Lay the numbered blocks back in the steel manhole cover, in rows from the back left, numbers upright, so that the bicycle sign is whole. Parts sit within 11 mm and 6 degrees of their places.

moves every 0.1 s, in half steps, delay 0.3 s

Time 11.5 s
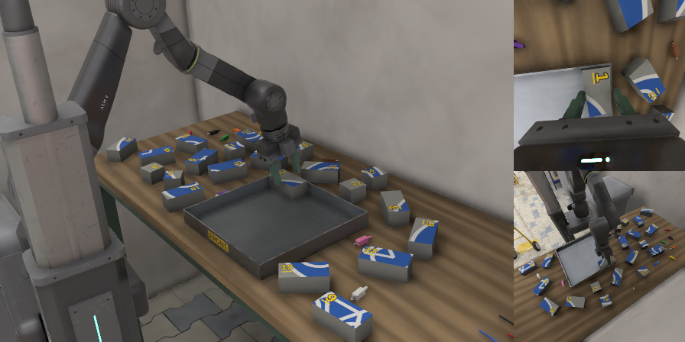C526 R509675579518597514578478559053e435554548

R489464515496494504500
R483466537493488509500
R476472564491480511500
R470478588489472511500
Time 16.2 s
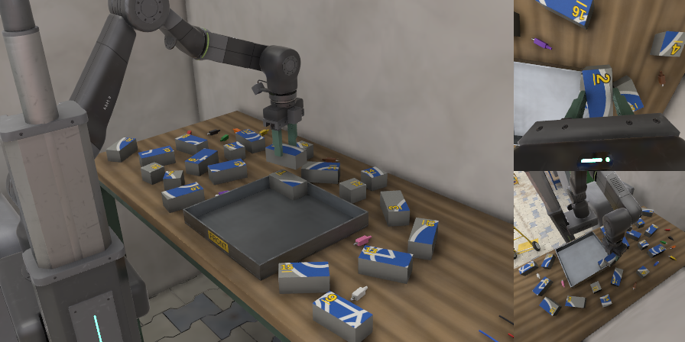C526 R511660583500600501566500575048e436556550

R532506415500518500500
R522504438500514500500
R512504461498508498500
R504500482498504498500
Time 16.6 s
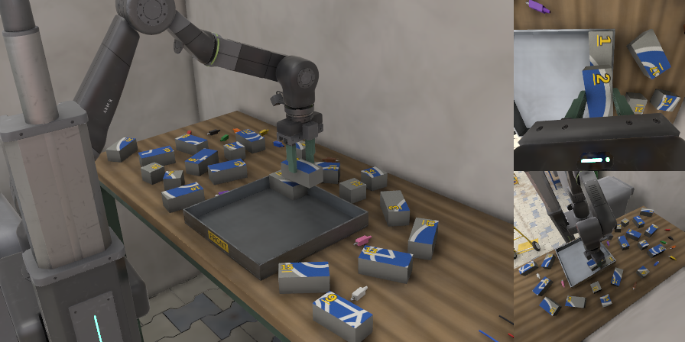C526 R519662561500600501577500564048e442556541

R500498496500502500500
hold
hold
R496502502
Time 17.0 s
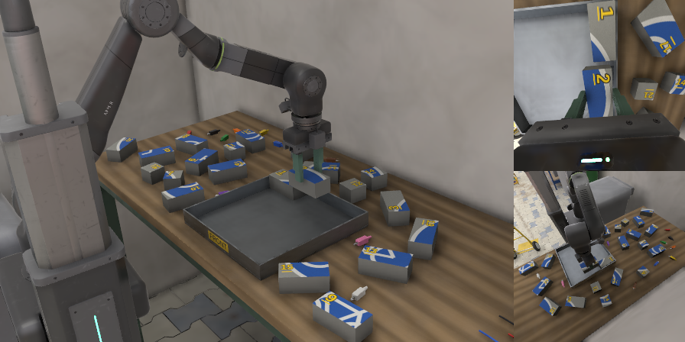C526 R521663556500600500580500560048e443556539

R496514504
R498528504
R498538504
R496540504
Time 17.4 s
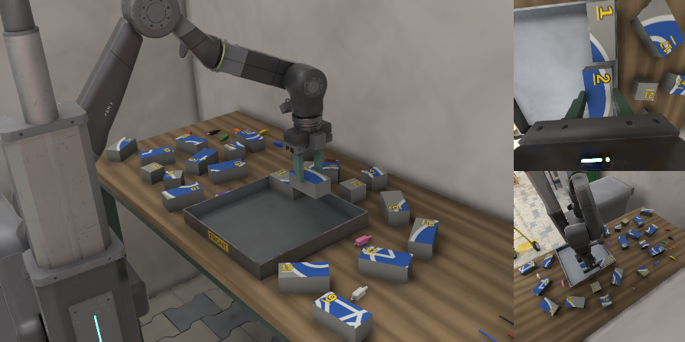C526 R521665556500600500580500560048e444557539

R496534504
R496524504
R498516502500498500510
R498506502500498500505
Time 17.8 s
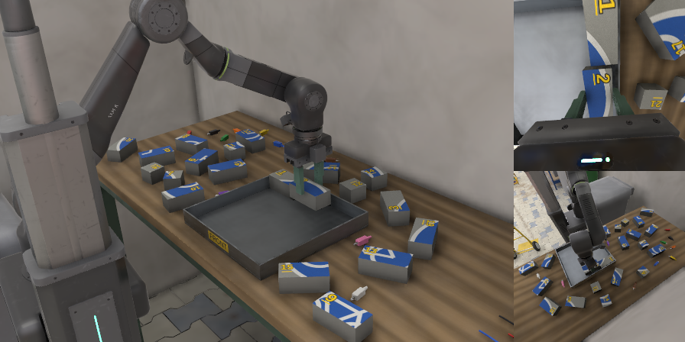C526 R521674557500600500580500560048e447561541

hold
R500500502
R500500502
hold
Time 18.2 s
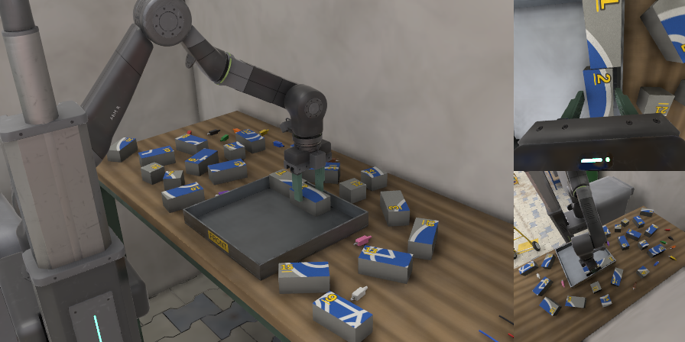C526 R521676557500600500579500561058e448562542

R496498500502500498500
R496494500509500489500
R498490500516500477500
R498486500516500475500
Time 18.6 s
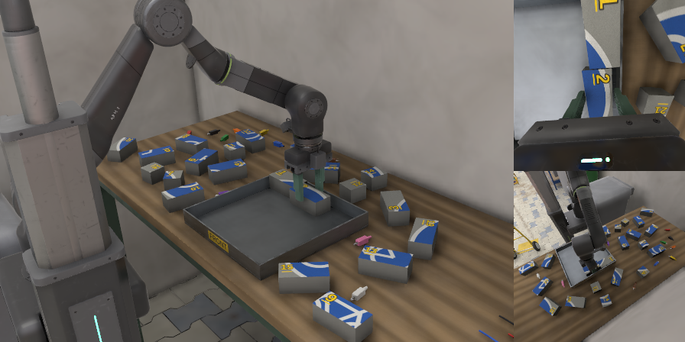C526 R521677557500600501579499561053e448562542

R502488502516502479500
R511494511509500487500
R517498516
R513500513
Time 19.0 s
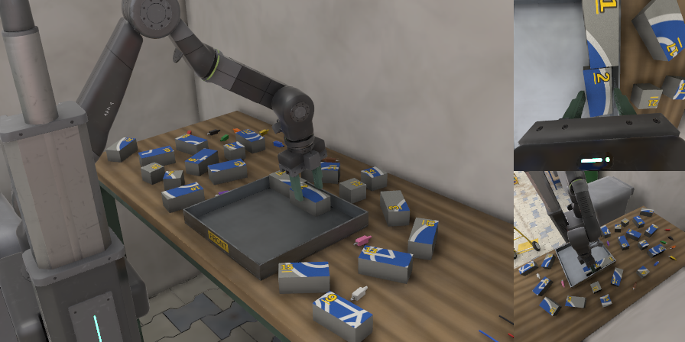C526 R522674557517598513578478559054e443556538

hold
hold
hold
R496482500
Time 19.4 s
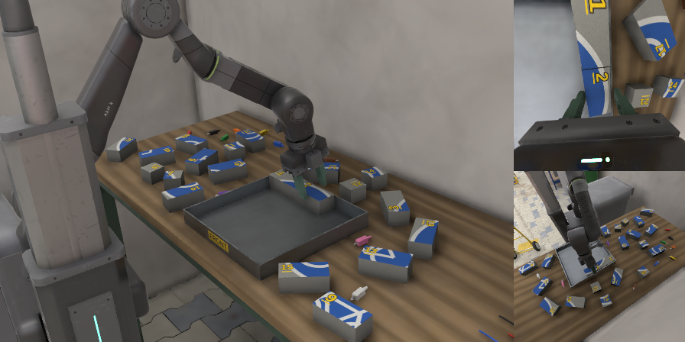C526 R524675559518597514577477559053e444557539

R496466498502502502507
R509462493503506510500
R527468488504512518500
R552474481506520521500
R571478472508528521500
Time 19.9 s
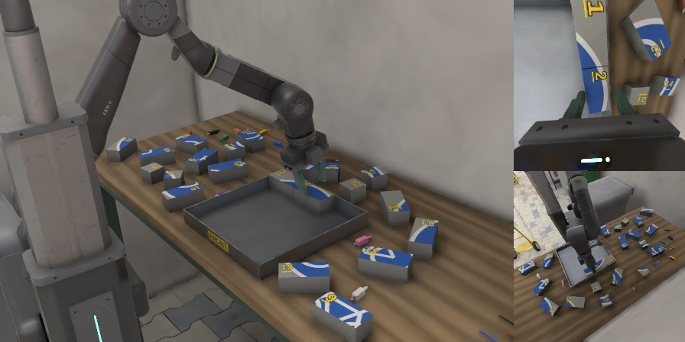C526 R525669558515598514579479557059e443555537

R583486470510532521500
R591494468512534521500
R593502469512536519500
R593506469512536517500
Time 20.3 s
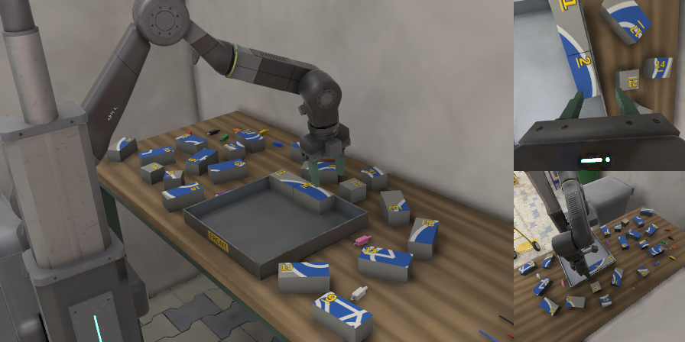C526 R540665553502598519591490540060e455565534

R587506470509534509500
R579506473504532502500
R558504481500524498500
R537506489500514498500
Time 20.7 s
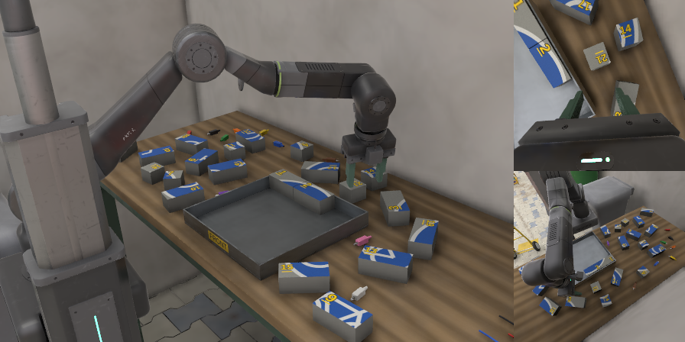C526 R560666546496596527599500514060e472586529

R516502496500506498500
hold
hold
R496498500
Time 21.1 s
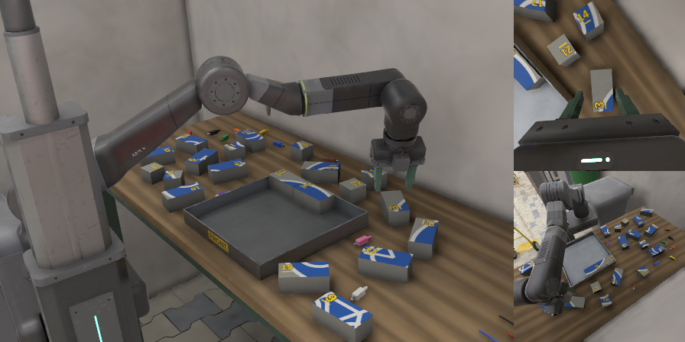C526 R570667543499596528600500502060e478596527

hold
R496504500492500499500
R496516502478500500500
R496524504476500500500
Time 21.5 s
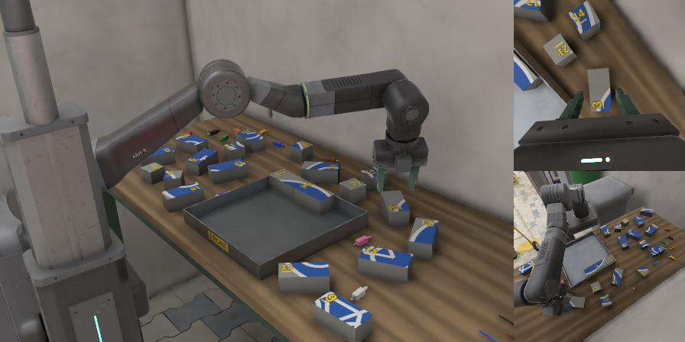C526 R570667543500596527600500501060e477596527

R498526504
R498528498
R496532498
R496528502500500500460
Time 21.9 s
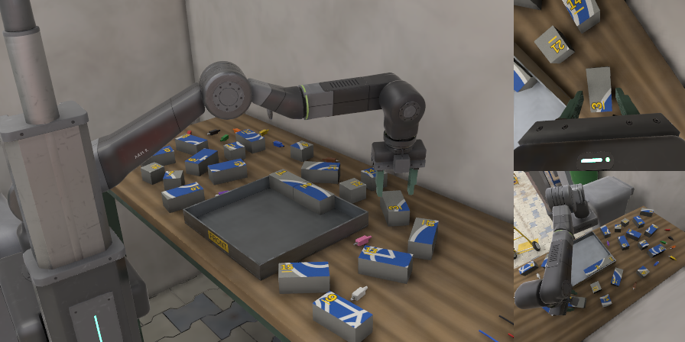C526 R570672543500599515600500501060e478598531

R496514502500500500460
R496504502500500500460
R496500500500500498460
R496500500500500498490
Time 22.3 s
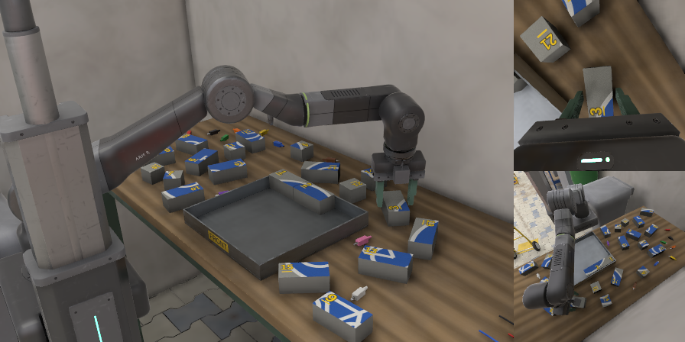C526 R570678543499599515600500501048e479600531

R498500500500500500490
R498500500500500500490
hold
hold
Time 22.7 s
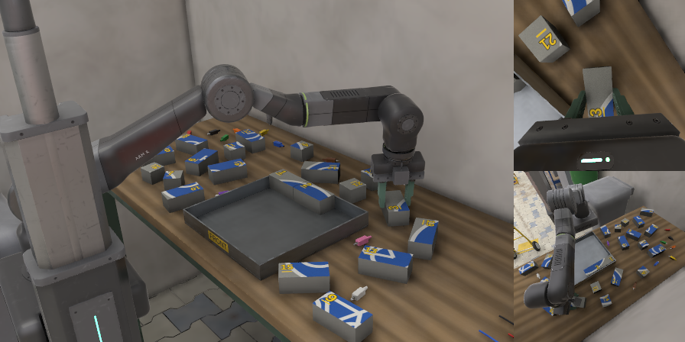C526 R570678543500599515600500501048e478600531

hold
R498482500
R498462500
R496438500
R494428501500502500500
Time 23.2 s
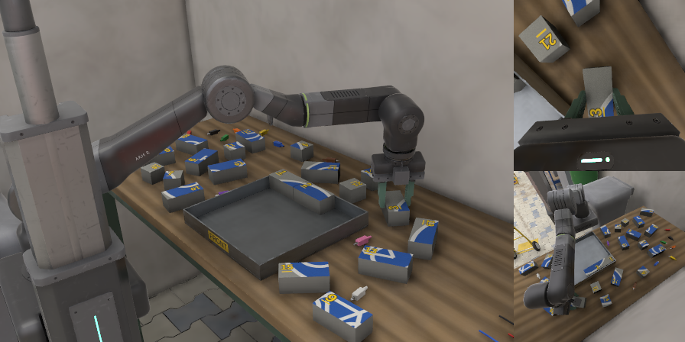C526 R570678543500599515600500501048e478600531

R492440501500512500500
R488458499500524500500
R478472498500540500500
R472476497500554500500
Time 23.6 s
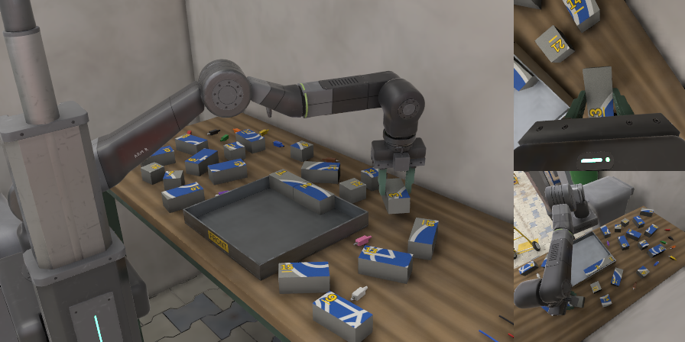C526 R570666543500599515600500500048e476595531

R468482495500562500500
R466490495500568500500
R466494495500570500500
R464494495498570500500
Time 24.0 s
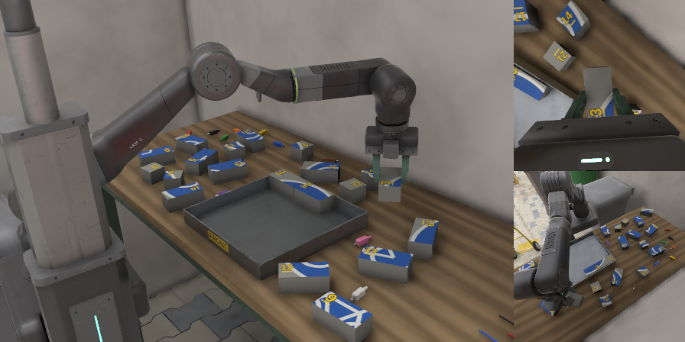C526 R565661542505599514594500466048e470582530

R464494495500570500500
R464494495500570500500
R464496495500570500500
R464496495500570500500
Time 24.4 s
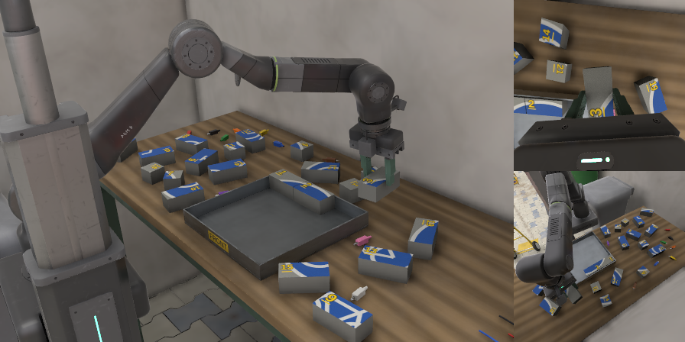C526 R557661541512599509559500419048e462572531

R465496493500570500500
R465496493500570500500
R464496495500570500500
R464496495500570500500
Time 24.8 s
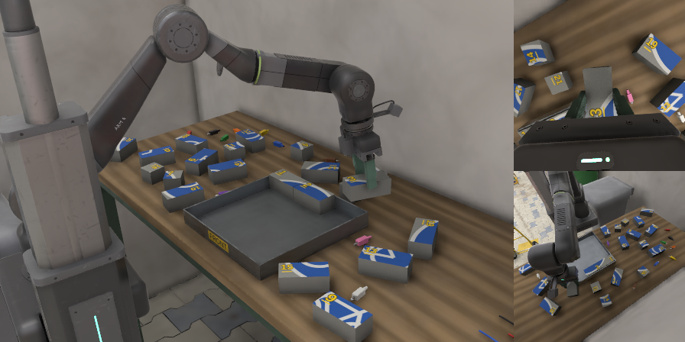C526 R550661539515599501509500400048e456566532

R462500494500570500500
R462502494500570500500
R466504495500564500500
R470506495500556500500
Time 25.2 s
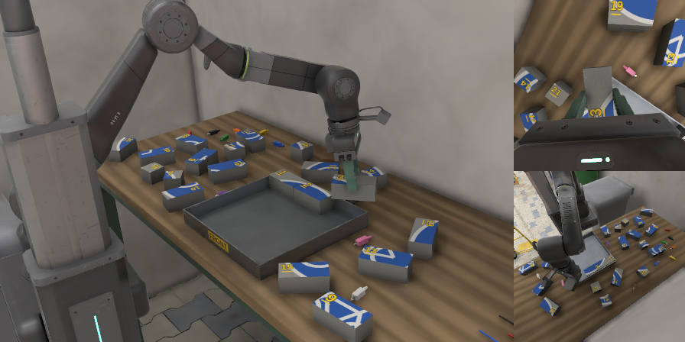C526 R544661538514599494463500407048e452562533

R476504496500542500500
R482502498500526500500
R490500501500512498500
hold
